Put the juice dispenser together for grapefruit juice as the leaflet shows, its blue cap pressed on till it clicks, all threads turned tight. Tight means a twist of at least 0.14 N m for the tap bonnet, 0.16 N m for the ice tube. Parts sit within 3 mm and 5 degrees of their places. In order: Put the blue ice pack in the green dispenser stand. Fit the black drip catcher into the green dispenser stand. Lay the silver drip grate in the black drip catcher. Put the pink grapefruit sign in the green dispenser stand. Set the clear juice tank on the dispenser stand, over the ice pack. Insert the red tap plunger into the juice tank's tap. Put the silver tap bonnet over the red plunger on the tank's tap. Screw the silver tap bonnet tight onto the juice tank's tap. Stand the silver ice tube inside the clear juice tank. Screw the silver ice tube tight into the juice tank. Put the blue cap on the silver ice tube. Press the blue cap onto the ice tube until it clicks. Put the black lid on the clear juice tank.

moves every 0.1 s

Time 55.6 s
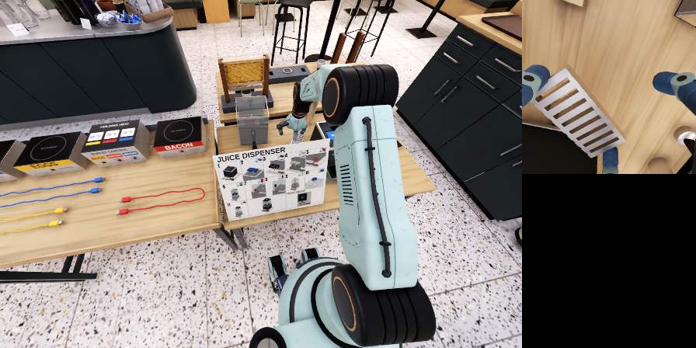C559 R539656398496600503497497600107t500432646i547527646m447533646e545546323

R517452482502471498500t500509501i495498500m508491500
R522454483501471498500t500511501i493496500m510490500
R529460484500472498500t500510501m508490500
R535466485500473498500t500508501i499499501m506491501
R541473485500474498500t500506501i502501501m505492501
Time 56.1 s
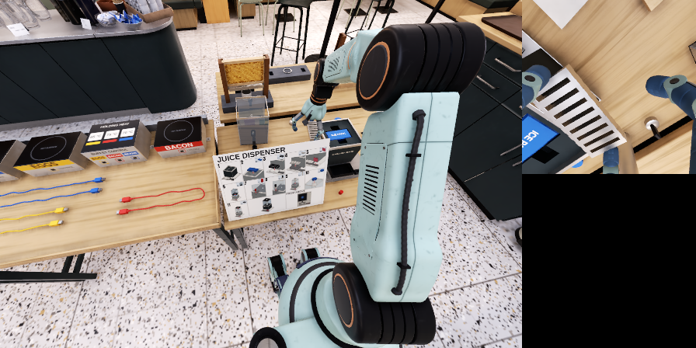C559 R552634389497600504447495585102t500433646i541524646m448533646e551529311

R545477484501474498500i504502501m504493501
R546484482501474499500t500505501i503502500
R547489479501474498500i503502499m504494500
R546495475501473498500
R542499471502473497500t500504500
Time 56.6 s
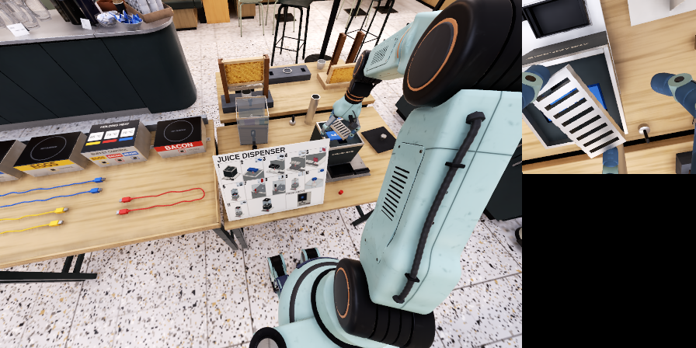C559 R575626380497600505416494553106t500432646i545526647m447533646e560521301

R539504464502473497500i501501500m504495500
R533509459501475497500i501501500
R527515455501475496500
R520520455501475496500
R515527460501474496500
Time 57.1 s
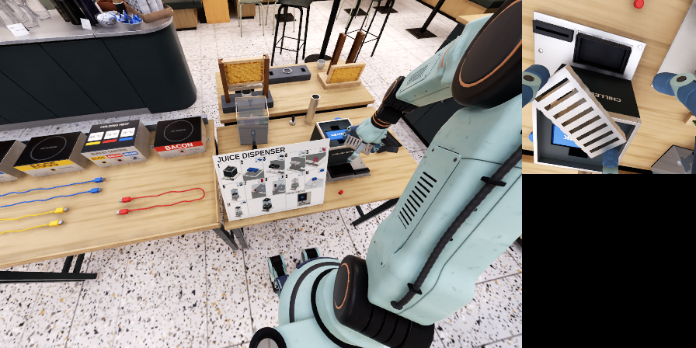C559 R594632356498600508400498502107t500432646i547527646m447533646e564514291

R511534469501473496500i501500500
R508541484501472496500
R506546498501472496500
R504546508500474497500t500506501i499499500m504494501
R503544513500477497500i497499500m505493501
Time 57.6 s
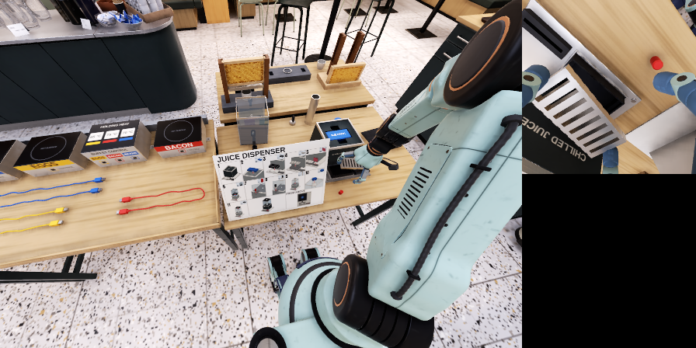C559 R598654349500600509412504453107t500432646i547527646m447533646e571522300

R502535513501484498500t500507501m505492501
R501524509501491499500i497499500m506491501
R500514504i499499501m506492501
R500507502501499500500t500505500i501500500m505493500
Rt500505501m505494500
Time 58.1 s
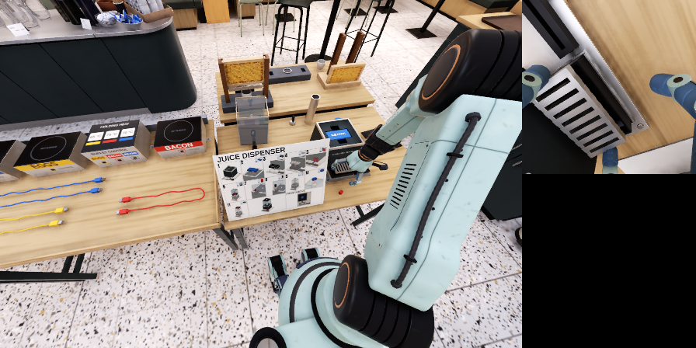C559 R599667353500600509421505439105t500432646i544526647m447533646e574531308

Ri502501500
Rt500505501m504495501
hold
R500500500t500504501i501501500
R499501500t500505501
R498502500501499499500t500507501i498499500m507492501
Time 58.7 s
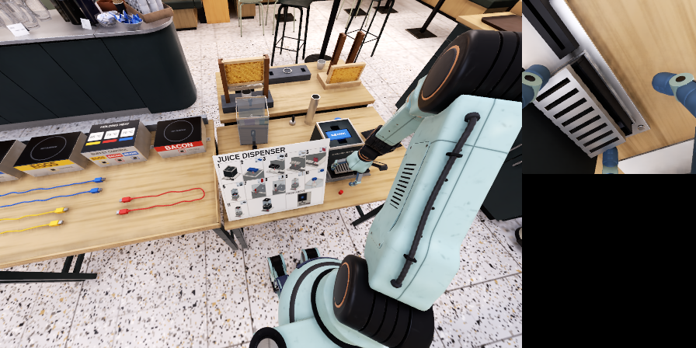C559 R599667353500600510421506439107t500432646i546527647m446533646e574531309

R497502500t500510501i494496500m510490500
R497501500502500499500t500512501i491495499m513488500
Rt500511501i494496500m511489500
Rt500509501i499500500m507489500
Rt500507500i504502500m505490500
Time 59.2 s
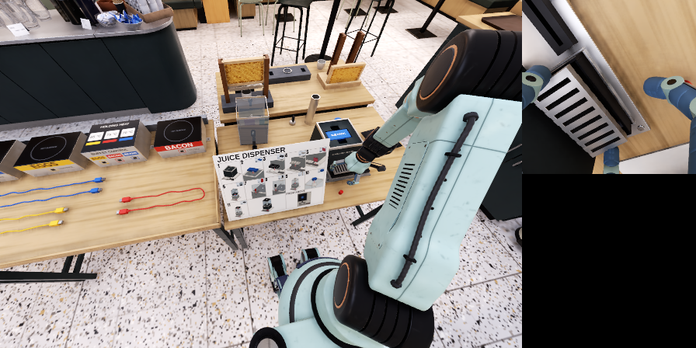C559 R598668353501599512422508439100t500433647i539523647m448533646e574531309

Rt500506500i505503500m504491500
R500500501t500505500i505503500m504493500
R500502501i504502500
R499503501t500504501m504494501
R498502499i502501500
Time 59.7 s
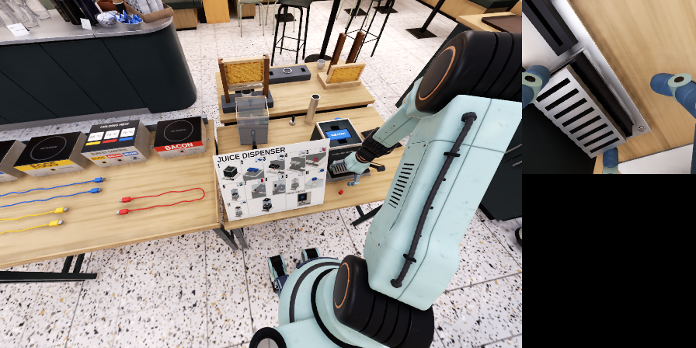C559 R598669354501599512422508439105t500433646i545526647m447533646e574531309

R497501496499501500500m504495501
R497501497497501501500
R499501500495500501500i501501500
R501501503493500500500
R501501503492500499500t500505501m504494500
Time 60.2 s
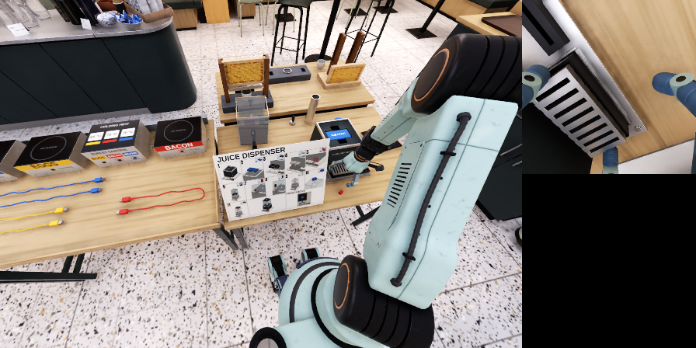C559 R597669353500600504421503439107t500432646i546527647m447533646e573533311

R500500502494500500500t500507501i497498500m506492500
Rt500510501i495497500m509490500
Rt500509501m508490501
Rt500507501i499499500m506491501
Rt500505501m504494501
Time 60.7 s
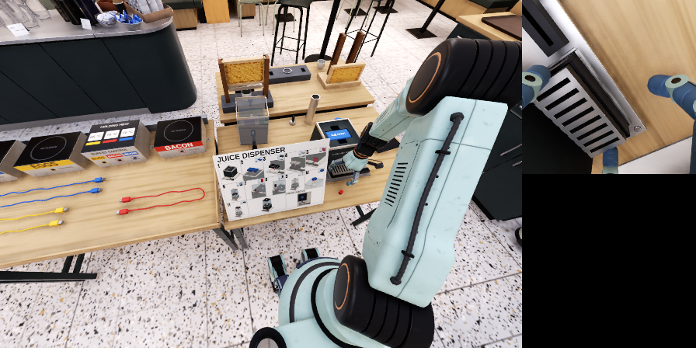C559 R597669353500600499421500439103t500433646i542525647m447533646e573534312

Rt500502500m502498500
Rt500499500i502501500m499500500
Rt500497500i503502500m497501500
Rt500495500i505503500m496502500
Rt500489500i520512500m487506500
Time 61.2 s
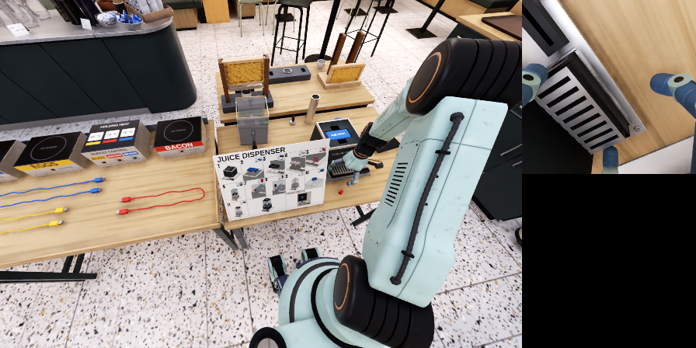C559 R597669353500600499421500439110t500429646i545526647m444534646e573534312

Rt500494500m490505500
Rt500499500m495501500
Rt500504500
hold
hold
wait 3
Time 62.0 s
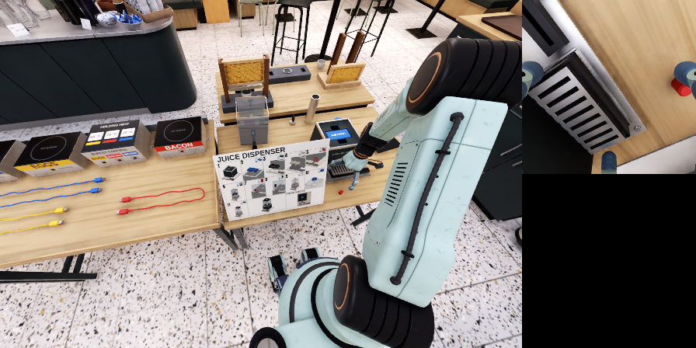C559 R597669353500600499421500439132t500426646i564537647m436537646e573534312

R500495500
R500488499501500499500t500506500i495497500m505497500
R498477497503500498500t500513500i490494500m511494500
R495466496507501498500i490494500m510494500
R491454495512503496500t500508500i490494500m510494500
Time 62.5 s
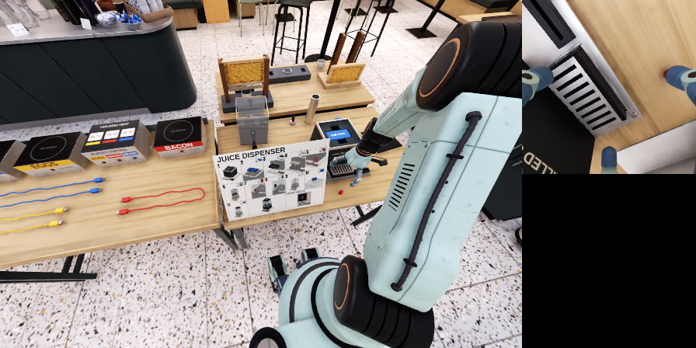C559 R596660352503600505421505439112t500437646i555532647m445532647e570526305

R488446496515505495500t500504500i490494500m510494500
R483445504517508496500t500503500i490494500m511494500
R481451514517511498500t500505500i490494500m510494500
R479462529515514502500t500508500i490494500m510494500
R478473542511517506500t500509500i490494500m510494500
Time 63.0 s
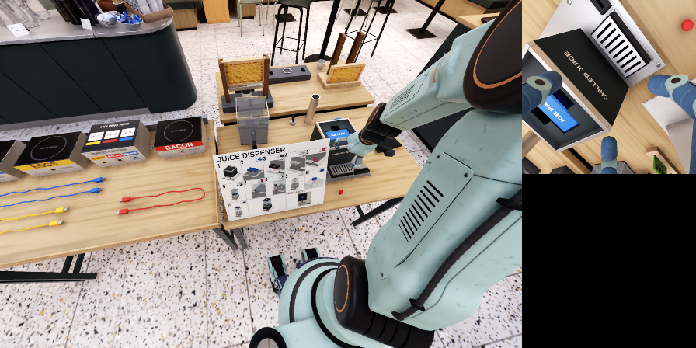C559 R587633359512594533412525459084t500445647i541524647m459524647e558510285

R476483550507518509500t500509500i490494500m510494500
R473490554505520511500t500510500i489494500m510494500
R471496552504521512500t500512500i489494500m510494500
R468499550503521513500t500512500i495497500m504497500
R463501543503521513500t500512500i496497500m504498500
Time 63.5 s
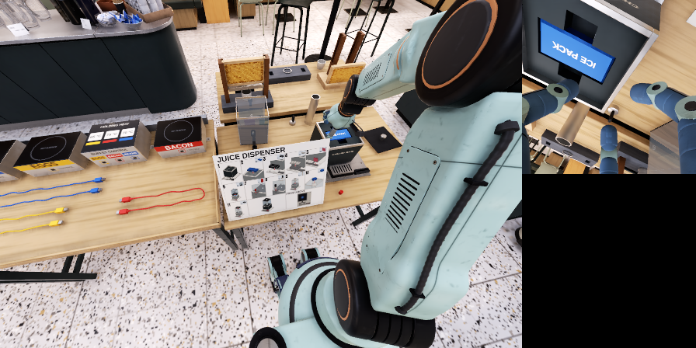C559 R572628387507592537400509497051t500462647i527515647m473516647e555516296

R457503535504523514500t500502500
R452505524504523514500t500503499i492496498m508496498
R448507515504524515500t500505500i499500500m502499500
R447511505503524516500t500505500
R448514496503523516500t500504501
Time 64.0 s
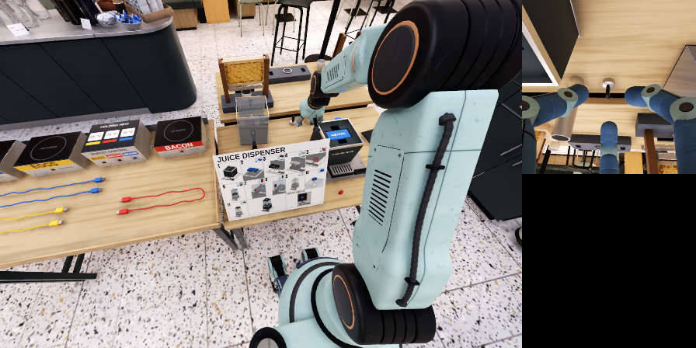C559 R546631399501591541410483539039t500470646i523513646m477513646e547522303

R449517488502523517500t500502499i497498499m503498499
R451520482499523517500t500501500i501500500m499500500
R452522478496523516500
R453522476492522514500
R453522474487522511500i501501500
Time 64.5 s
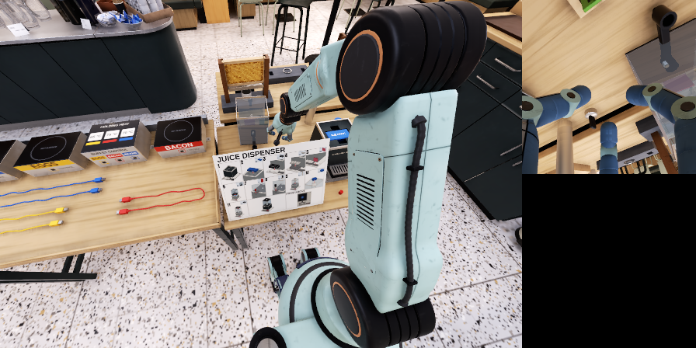C559 R519642389493592539443464574039t500472646i524514646m476513646e538524304

R454520474483522507500
R454520475480522503500
R455519477479520500500
R463517481482515498500
R472514486487510498500
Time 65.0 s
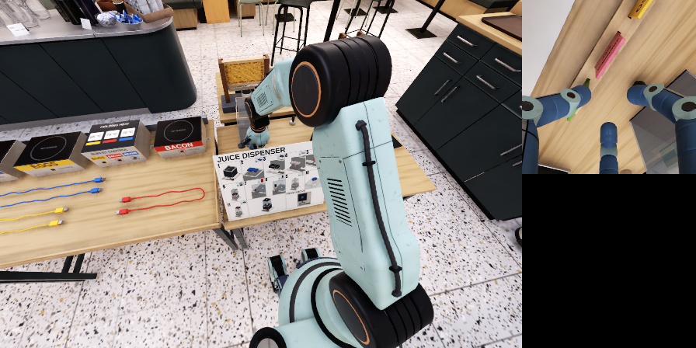C559 R495653375499600508477492597040t500472647i524514646m476514646e524534310

R483510491493505499500
R490507495497502500500
hold
R499501499
R500500500500500500500
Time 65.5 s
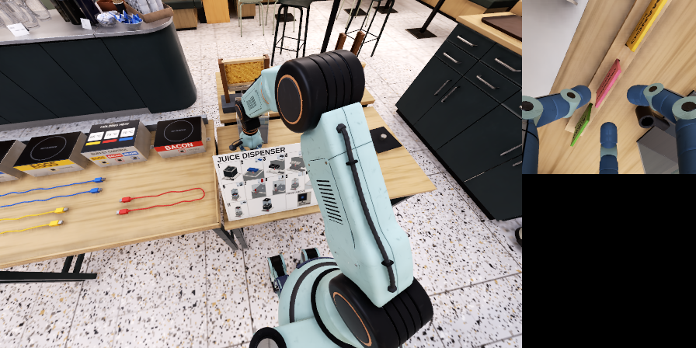C559 R490656372500600501482499598040t500472647i524514646m476514646e521538312

hold
hold
R501503501
R501508501499500500500
R501515501
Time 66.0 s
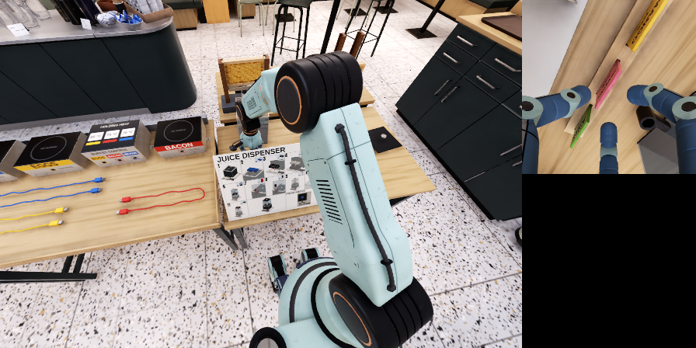C559 R490658373500600500482500598040t500472647i524514646m476514646e520540313

R501520501499500500500
R501521501
R501518501
R500513500
R500507500
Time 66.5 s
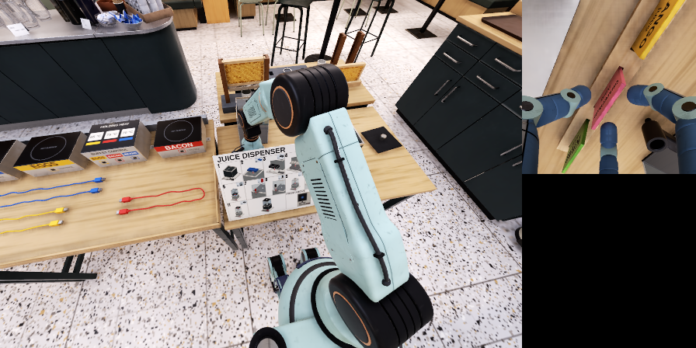C559 R491667373500600499482501598040t500472647i524514646m476514646e519546317

R500503500
hold
Rt500505500i496498500m504498500
hold
Rt500505500i496498500m504498500
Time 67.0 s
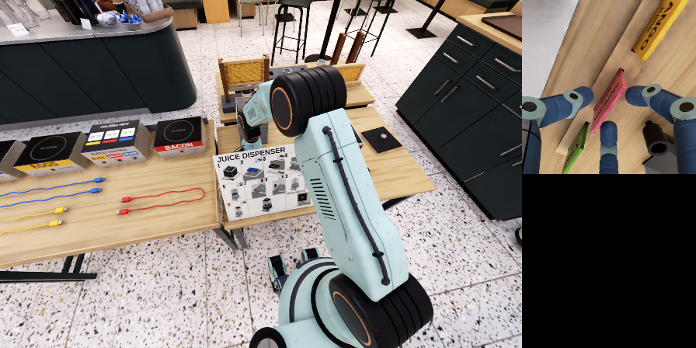C559 R491668373500600500482501598036t500474647i523513646m477513646e519546317

Rt500505500i496498500m504498500
Rt500505500i496498500m504498500
Rt500505500i496497500m504498500
Rt500505500i496497500m504498500
Rt500505500i496497500m504498500
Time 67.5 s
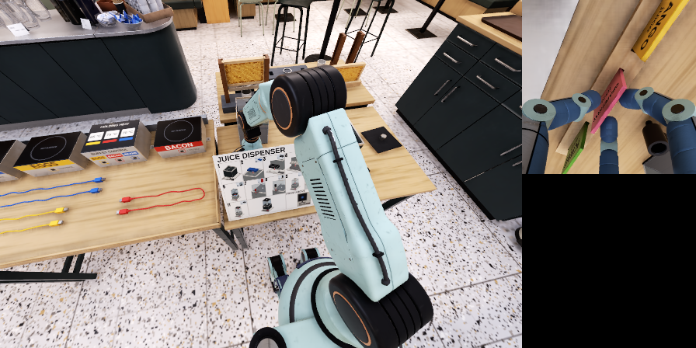C559 R491668373500600500482500598021t500483647i517510647m483510646e519546317

Rt500505500i496498500m504498500
Rt500505500i496498500m504498500
Rt500505500i496498500m504497500
Rt500505500i496497500m504497500
Rt500500499i495497500m505497500
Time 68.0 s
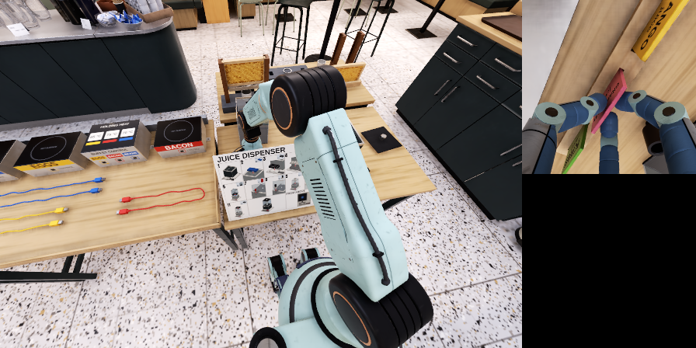C559 R491668373500600500482500598009t500490647i512507647m488507647e519546317

Rt500499499i500500499m505497499
Ri501500499m506496499
Rt500501499i498498499m501499499
Rt500508497i491494496m507495496
Rt500514494i484490491m513491491
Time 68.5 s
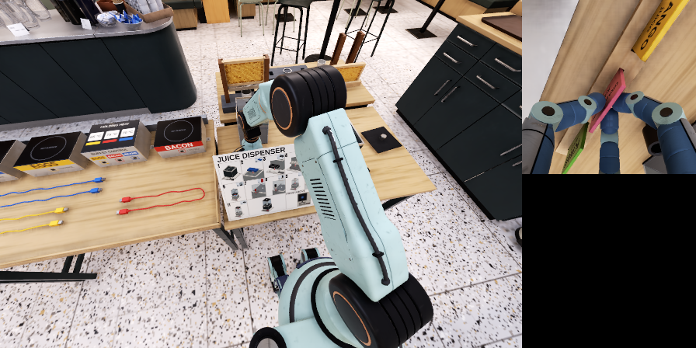C559 R491668373500600500482500598004t500488646i508505646m493505647e519546317

Rt500516491i482489488m517489487
R500497500i485490489m516489488
R500493500t500515492
R500487500t500515492i486489490m515488489
R500482499
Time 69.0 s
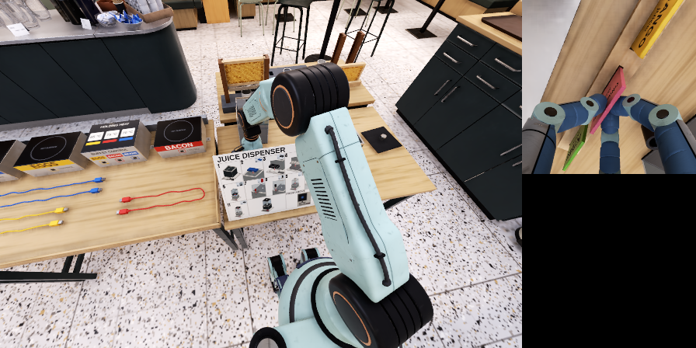C559 R491665373500600500482500598000t500490646i506504645m494504646e520544316

R500483500
R500487500
R500493500
hold
Ri486488490m514488489
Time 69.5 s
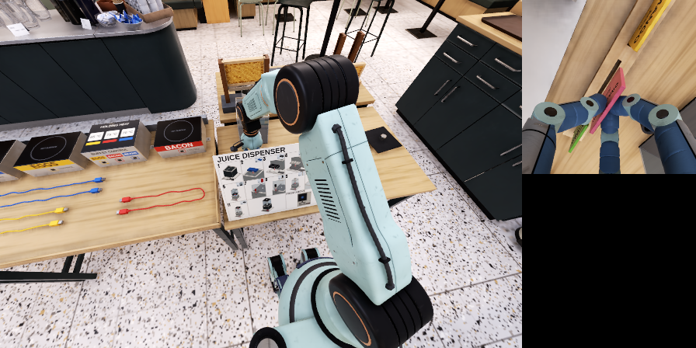C559 R491659373500600500482500598000t500490646i506504645m494504646e520541314

hold
R500499500
R499493500
R500485499i487488490m513487489
R505476498
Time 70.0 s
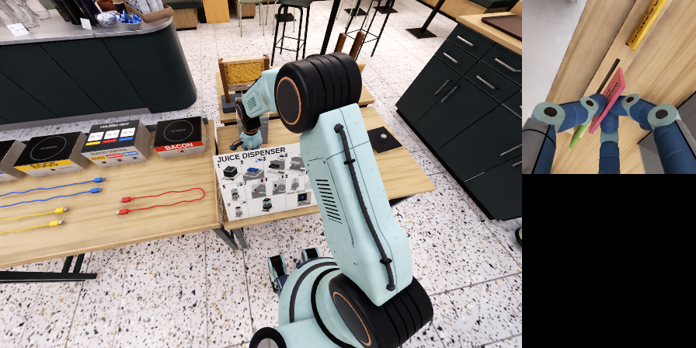C559 R490656373500600500482500598000t500489646i506504645m494504646e521539313

R513469499499499500500
R529468501i484490489m517490488
R544468503500498500500
R554472506500497500500
R558476508499496499500
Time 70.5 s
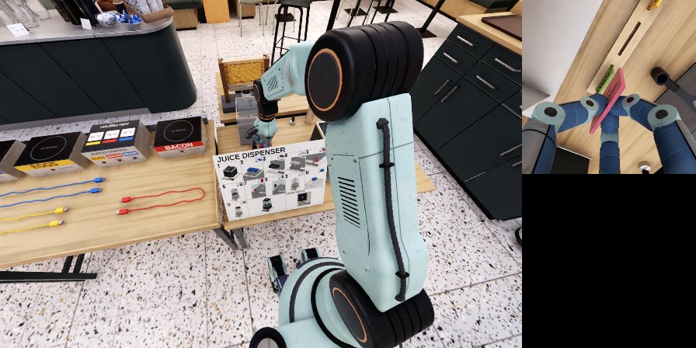C559 R508640374500600499479500598000t500490646i506504645m494504646e531528307

R559479510499495499500
R557480510499495499500
R558480510499495499500
R559481507499494499500
R560482502499494499500
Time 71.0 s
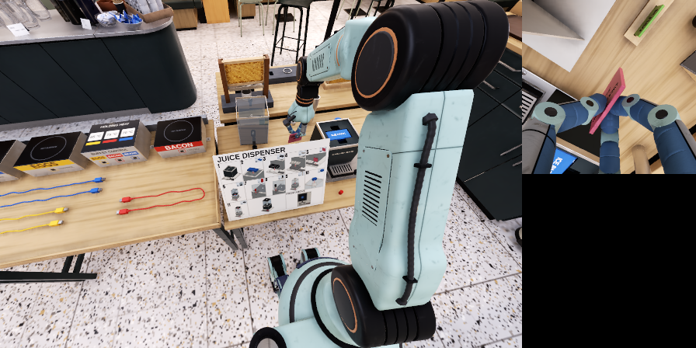C559 R540629378500600498469502595000t500490646i506504645m494504646e545523304

R560483496499496499500
R559487491499497499500
R559492486
R557500482499501499500
R557507480499503499500
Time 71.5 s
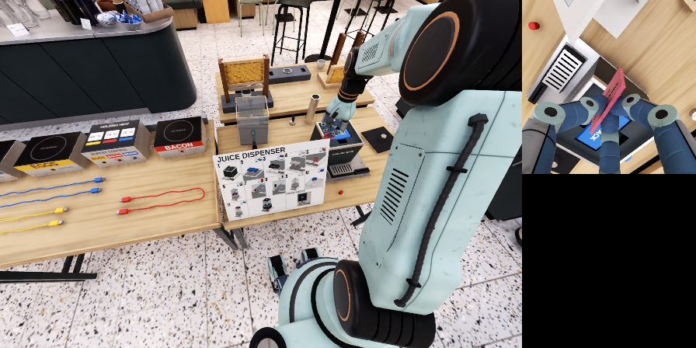C559 R569623374501600496465504593000t500490646i506504645m494504646e557519300

R554516479500504499500
R551524479501506499500
R550530482501507499500
R550535486500506499500
R549538492500506499500
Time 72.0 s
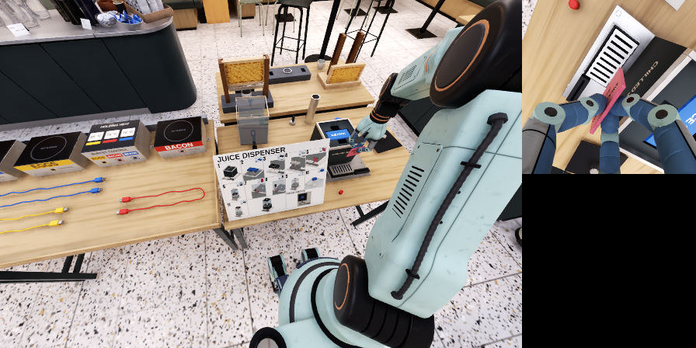C559 R598634363500600497474503596000t500490646i506504645m494504646e569523302

R548540497500505499500
R542539500500504499500
R534537502500503500500
R522530503
R513524502
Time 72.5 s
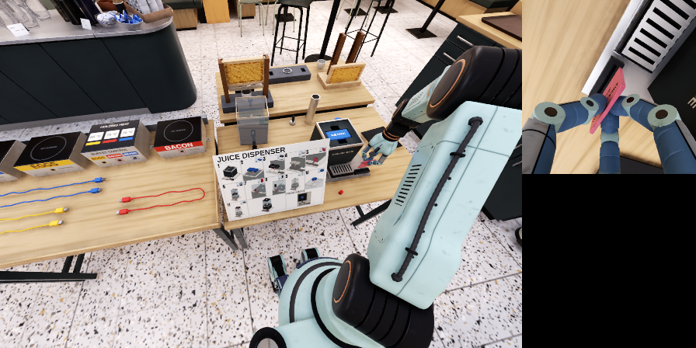C559 R620655362500600496481504598000t500490646i506504645m494504646e583537310

R506515501
R502508500
R500504500
hold
hold
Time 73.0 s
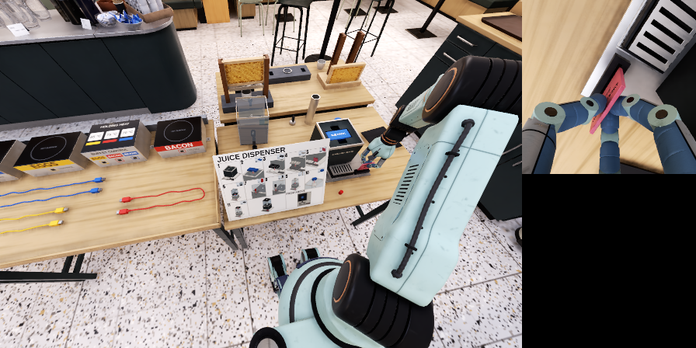C559 R622661362500600497481503598000t500490646i506504645m494504646e585540312

hold
R500501500499501500500
R500502500
R500505500
R500506500499500501500
R500508500
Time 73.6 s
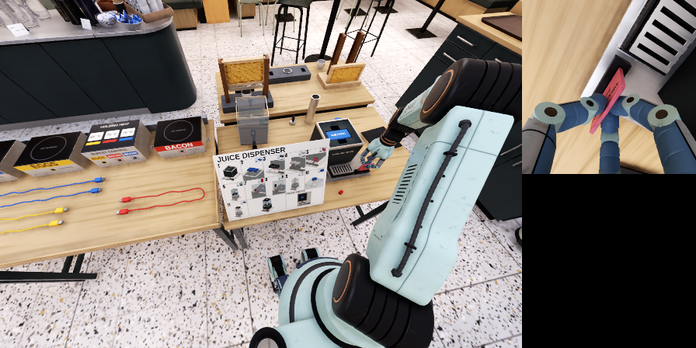C559 R622663362500600495482505598000t500490646i506504645m494504646e586542313

R500509500
R500508500
R500505500
hold
hold
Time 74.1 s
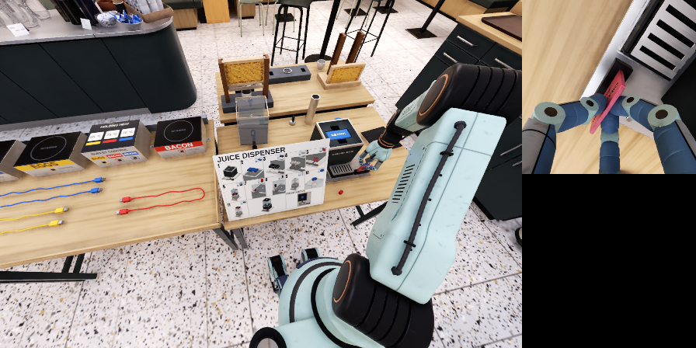C559 R622667362499600495482505598000t500490646i506504645m494504646e586544314

hold
Rt500508496i492495494m509494494
Rt500499500i499500500m501500500
Rt500498500i502501500m498501500
Rt500496500i503502500m496502500
Rt500490500i509505500m490505500
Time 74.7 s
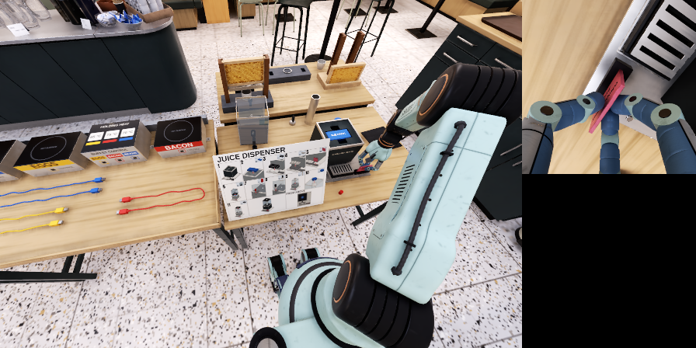C559 R622666362499600495482505598007t500486647i508506645m492506646e586544314

Rt500488499i511506500m489506500
Rt500493500i510505501m490505501
hold
hold
hold
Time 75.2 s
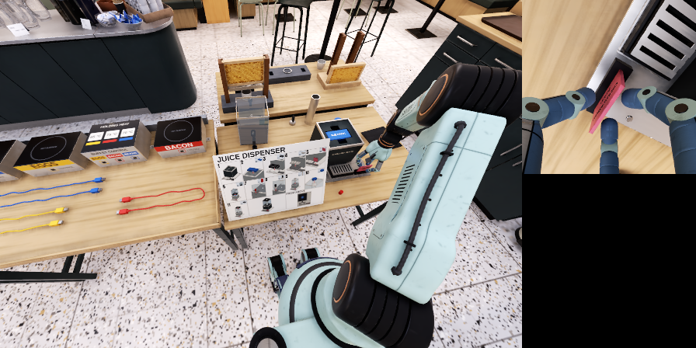C559 R622666362499600495482505598029t500477647i519511646m481512647e586544314

hold
Ri501500500
hold
hold
hold
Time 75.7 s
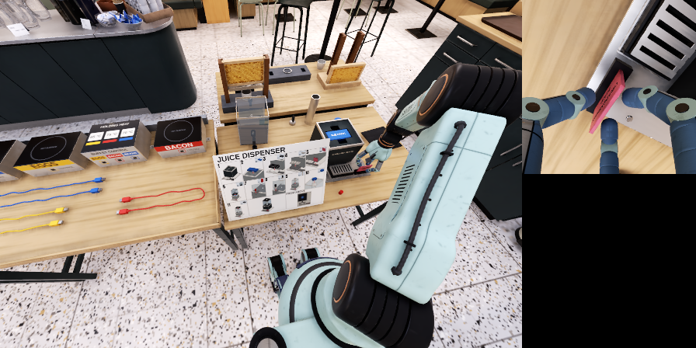C559 R622666362499600495482505598030t500477647i520512646m480512647e586544314

hold
R499496500
R498490499501500499500
R493480498505499498500
R488472497509498496500t500494500i505503500m495503500
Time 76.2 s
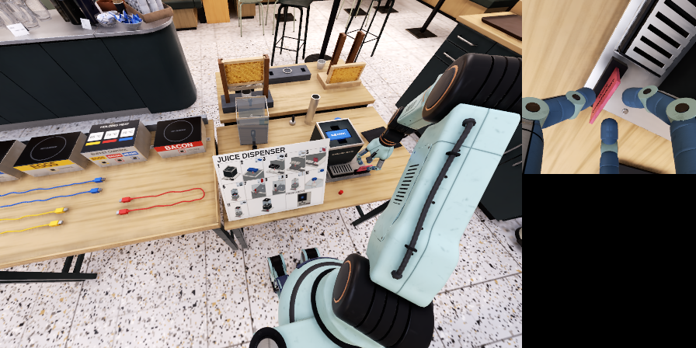C559 R620660362502600500481500598030t500477647i520512646m480512647e584539311

R479461496515497494500
R470453497519496493500m495502500
R464451499520497494500
R462454503518499496500
R461457511515501500500
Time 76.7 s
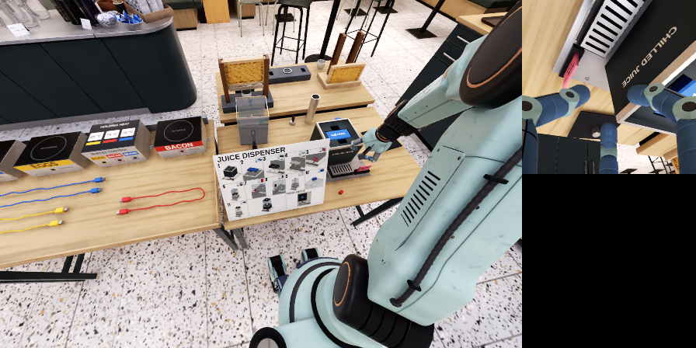C559 R603635363511594534476470592042t500471647i525514646m475514647e567515292

R460461518511503504500
R459468524507504508500
R456472528505504510500
R453477529504504509500
R451482529503503508500
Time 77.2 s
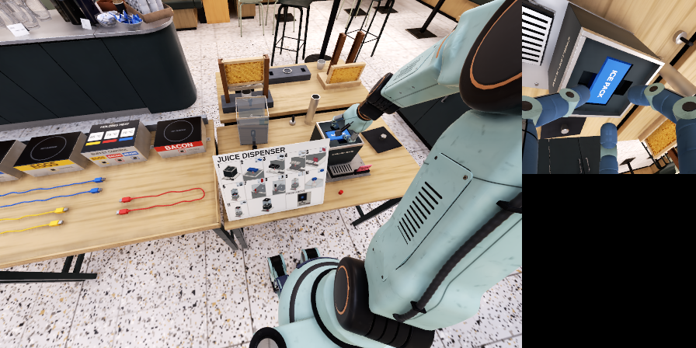C559 R579620377503590544488457589042t500471647i525514646m475514647e557510285

R449488528504502506500
R446493527505501505500
R444497524505500503500
R444499522504499503500
R443501519503498503500
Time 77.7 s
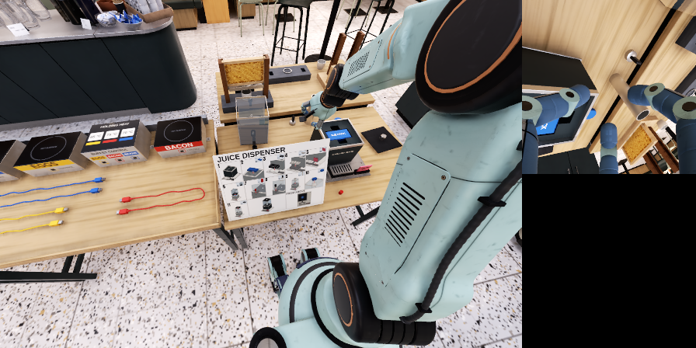C559 R550617391497587550492450586042t500471647i525515646m475514647e550511288

R442501517502498504500
R441503514499499504500
R442504513497499504500
R442505514494499503500
R440505514492499501500
